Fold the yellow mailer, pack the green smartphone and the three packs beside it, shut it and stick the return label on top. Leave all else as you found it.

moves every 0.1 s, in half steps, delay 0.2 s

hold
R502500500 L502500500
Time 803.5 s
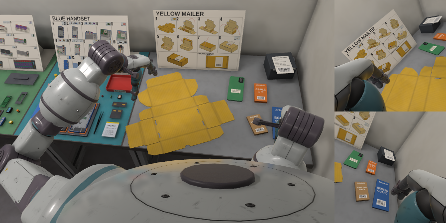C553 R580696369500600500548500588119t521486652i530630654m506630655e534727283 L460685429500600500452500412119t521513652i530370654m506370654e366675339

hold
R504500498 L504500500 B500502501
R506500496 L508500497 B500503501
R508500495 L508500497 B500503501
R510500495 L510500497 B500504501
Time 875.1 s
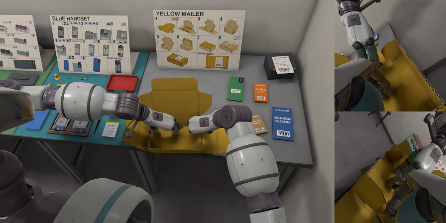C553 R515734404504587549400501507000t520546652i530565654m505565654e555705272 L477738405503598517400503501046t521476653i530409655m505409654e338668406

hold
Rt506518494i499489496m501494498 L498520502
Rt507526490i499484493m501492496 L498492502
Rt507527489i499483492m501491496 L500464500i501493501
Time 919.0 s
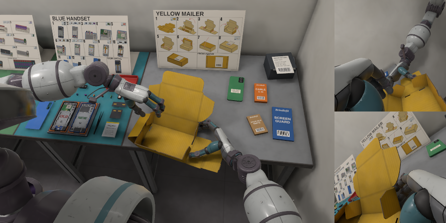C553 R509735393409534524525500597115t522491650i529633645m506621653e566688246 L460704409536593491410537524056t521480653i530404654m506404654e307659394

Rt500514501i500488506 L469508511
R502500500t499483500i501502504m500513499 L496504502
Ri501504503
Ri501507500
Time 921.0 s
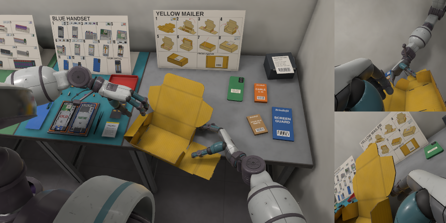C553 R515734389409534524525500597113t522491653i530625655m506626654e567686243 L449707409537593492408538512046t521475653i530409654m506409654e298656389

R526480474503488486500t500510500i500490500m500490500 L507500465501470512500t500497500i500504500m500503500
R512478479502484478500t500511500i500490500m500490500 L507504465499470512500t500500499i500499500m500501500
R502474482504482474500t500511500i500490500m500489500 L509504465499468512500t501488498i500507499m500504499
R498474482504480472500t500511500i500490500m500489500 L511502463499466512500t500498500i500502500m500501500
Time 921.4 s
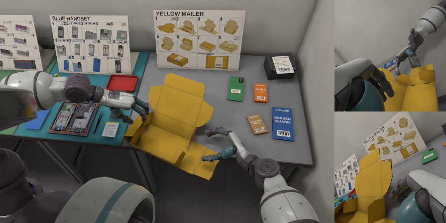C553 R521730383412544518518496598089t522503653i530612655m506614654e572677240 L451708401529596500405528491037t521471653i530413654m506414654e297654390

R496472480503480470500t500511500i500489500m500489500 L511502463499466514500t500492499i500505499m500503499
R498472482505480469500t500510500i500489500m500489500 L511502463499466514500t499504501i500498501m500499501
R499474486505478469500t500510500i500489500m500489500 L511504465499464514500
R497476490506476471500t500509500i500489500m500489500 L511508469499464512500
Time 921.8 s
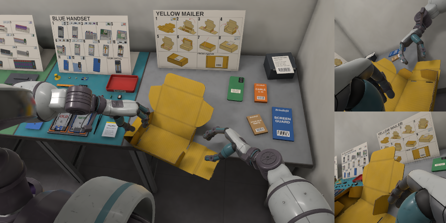C553 R521725378422563507502490600062t522517653i530599655m506600654e579663241 L452708394519598504408519466028t522465652i530417654m506416654e303664390

R496478500508476473500t500509500i500489500m500489500e514472523 L512512475497464510500e555546511
R497486510512474475500t500509500i500489500m500489500e506498528 L510520477495464510500e559544509
R496486520514472479500t500509500i500494500m500495500 L510522479495464510500e561548507
R496490524514472481500t500504500i500495500m500495500 L512524479495464508500e563550505
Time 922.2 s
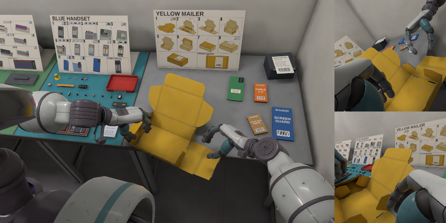C553 R521721378437578499481486597037t522528653i530585655m506586655e582657246 L454711388510599505420511442034t521469653i530415655m506415655e314674392

R496490526514472481500t500503500i500498500m500497500 L512522481495464508500
R494488525514472481500t500500499m500499500 L510522481495464508500
R494488525514472479500t500507498i500495498m500498499 L508526481495468508500
R496490524514472479500t500501500i501500500m500499500 L509532483497472508500
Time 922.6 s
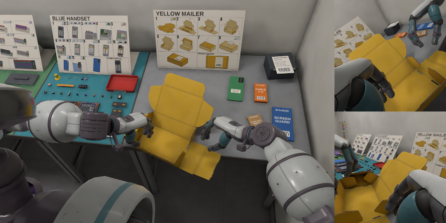C553 R520720383450586496458480589027t522533653i530580655m506581655e581664254 L456716384505600502438505422034t521469653i530415655m506415655e327684392

R494490525514472481500i500499500 L507542487497478506500
R496490524514472481500t500506499i500496499m500498499 L505554494498488504500e517526487
R494490525514472479500t501515496i500490497m500495498 L504562498e501518486
R494490523514472479500t499500500i500501500m499500500 L502564500500500502500e492518481
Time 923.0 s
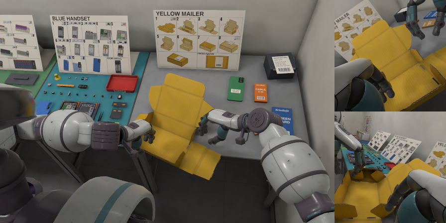C553 R520718388465594497437479575022t522536653i530578654m506580654e579669263 L458724381501600500452500412034t521469653i530415655m506415655e335692389

R494490523514472479500t499494502i500506502m500502501 L500550498e492514483
R494490523514472481500
R496492522514472481500t500497501
R496490522514472479500i500501500 L500502500
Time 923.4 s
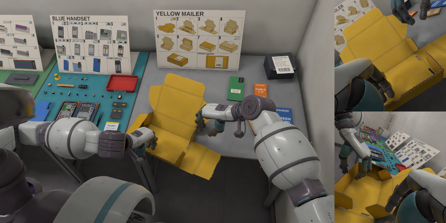C553 R520716393481598501420483557022t521536653i530579655m506580654e578672272 L458734381500600500452500412034t521469653i530415655m506415655e334695386

R496492522514474479500
R494492523514472479500 L498500500
R496492520514472481500
R496490520514472481500
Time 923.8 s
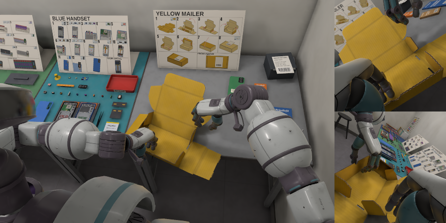C553 R519714398495599510408492538023t521536653i530580655m506580654e577674280 L458734381500600500452500412034t521469653i530415655m506415655e334695386

R495494514511480485500
R499496508
R500500502500498498500
hold
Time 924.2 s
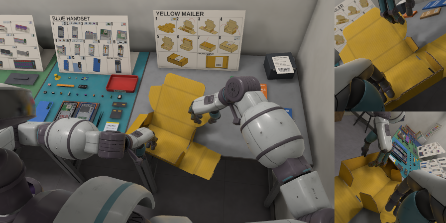C553 R519713402504598517403499524023t521536653i530580655m506580654e576674285 L458734381500600500452500412034t521469653i530415655m506415655e334695386

Lt500499500i500501500m500501500
Lt500496500i500504500m500505500
Lt500495500i500505500m500506500
Lt500495500i500506500m500506500
Lt500496500i500506500m500506500
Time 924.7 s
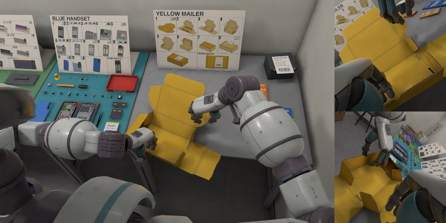C553 R519713402504598517403500523023t521536653i530580655m506580654e576674286 L458734381500600500452500412029t521467653i530417655m506418655e334695386

Lt500496500i500506500m500506500
Lt500496500i500506500m500506500
Lt500496500i500506500m500506500
Lt500496500i500506500m500506500
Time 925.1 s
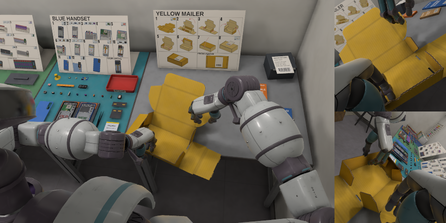C553 R519713402504598517403500523023t521536653i530580655m506580654e576674286 L458734381500600500452500412016t521462653i530424655m506425655e334695386

Lt500496500i500506500m500506500
Lt500496500i500506499m500506499
Lt500495500i500505499
Lt500499499i500502499m500502499
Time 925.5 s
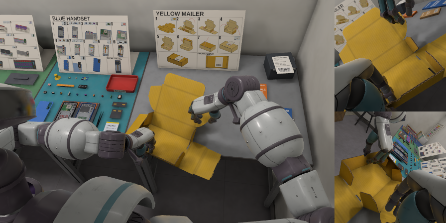C553 R519713402504598517403500523023t521536653i530580655m506580654e576674286 L458734381500600500452500412004t521457653i530432655m506432655e334695386

Lt501490497i500506498m500504498
Lt502482493i499511495m501507496
Lt503477492i499514494m501508496
hold
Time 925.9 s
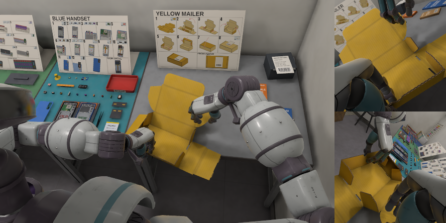C553 R519713402504598517403500523023t521536653i530580655m506580654e576674286 L458734381500600500452500412000t521455653i530434654m506434655e333695386

L510500499500496500500t502479492i500514494
L524500500500490500500
L534500501500486500500
L536500501500486500500
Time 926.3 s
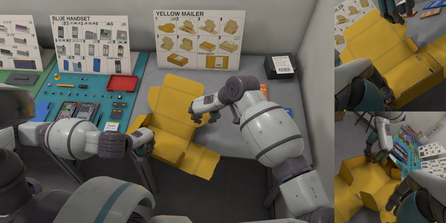C553 R519713402504598517403500523023t521536653i530580655m506580654e576674286 L459734381500600500454500411000t522453652i530435654m506435654e337697386

L536500503500486500500e554516503
L534500503500486500500e554514503
L534500503500486502500e552514498
L534500501500486500500e552514496
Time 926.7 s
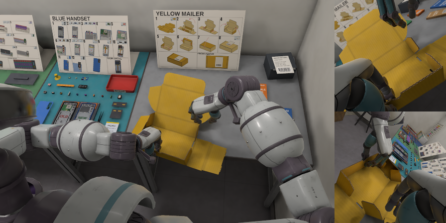C553 R519713402504598517403500523023t521536653i530580655m506580654e576674286 L467734381501600500464500407000t522453652i530435654m506435654e348701386

L536500501502486500500
L534502499500486500500
L526500502500490500500
hold
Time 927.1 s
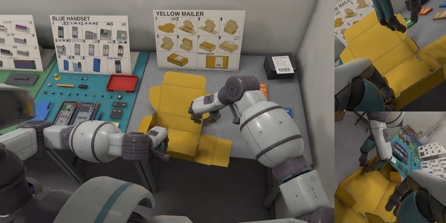C553 R519713402504598517403500523023t521536653i530580655m506580654e576674286 L475734382500600500474500403000t522453652i530435654m506435654e360704384

L502500500
hold
Lt502481493
R500514504 Lt501491497i499506497m500504498
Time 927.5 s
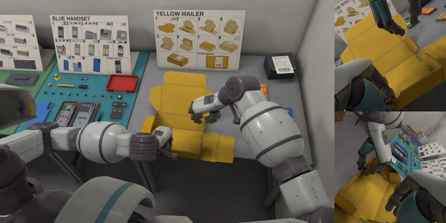C553 R519713402504598517403500523023t521536653i530580655m506580654e576674286 L477734382500600500477500403000t522453652i530435654m506435654e362705384

R497536514500498500500 Lt500501500i500499500m501500500
R496550518 Lm500499500
R499548516
R501544512 L500498500t500500499i500499500m500499500
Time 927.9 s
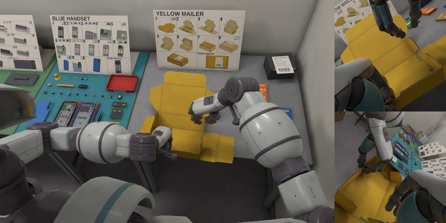C553 R519718404503598517403500522023t521536653i530580655m506580654e574678288 L477734381500600500477500403000t522455652i530434654m507434655e362705384

R501544508 L500494496t500501500i500498500m500498500
R500534504t500504500i500496500m500497500 L499486492t500505500i500493500m500493500
Rt500505500i500495500m500496500 L497474494t500510501i500489500m500488500
Rt500505500i500495500m500496500 L500456498t500512501i500487501m500487500e511486515
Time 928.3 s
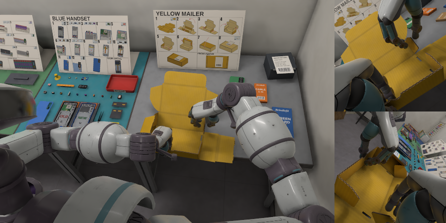C553 R519728406504599517403500522023t521536653i530580655m506580654e571681288 L477733381500600500477500403004t522456652i530432654m506432654e362705384

R498500500t500504500i500494500m500496500 L500442504500502500500t500504500i500494500m500495500
Rt500504500i500495500m500496500 L503444516500510500500i500499500m499499500
Rt500504500i500494500m500495500 L508458527502520500500t500499500i499500500m499500500
Rt500504500i500494500m500495500 L509474537504528500500t500499500i500499500m500499500
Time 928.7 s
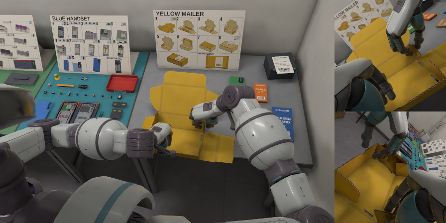C553 R519729406504598517403500522011t521542653i530573655m506575654e571681288 L477723381501600500475501403025t521466653i530420654m506420654e364701388

Rt500504500i500494500m500495500 L510490543504534500500
Rt500504500m500495500 L510510545502536498500e450464524
Rt500499500i500498499m500495500e504494502 L510530545500536498500
Rt500505498i500496498m500500499 L508550542500532498500
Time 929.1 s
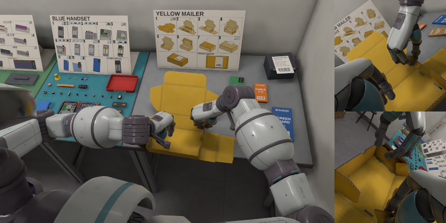C553 R519729406504598517403500522001t521546654i530567655m506569654e571681288 L479718390501600503454503411024t522464653i530420654m506420654e357693394

Rt501512496i500492497m500499498 L507562538500528498500
Rt502518493i499490496m500497497 L504562528500522498500
Rt502517494i499489496 L501550516500514496500
L501542506e483504491
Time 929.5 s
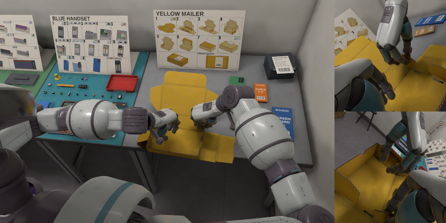C553 R519729407504598517403500522000t521547653i530565655m506568654e572681289 L481729398501600503435503424024t522464653i530420654m506420654e349691394

L500536500
L500534500
L500534498
L500524500
